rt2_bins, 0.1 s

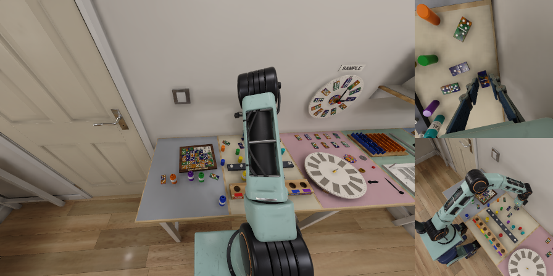R 622 -149 881, 7 -2 -100, 99 11 6, 31. Base. Head -3 45. Camera 1 131 1499, 71 -4 -71, -5 -100 0

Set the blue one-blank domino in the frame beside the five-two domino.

0 128 128 127 128 128 128 197 128 128 128 128 128
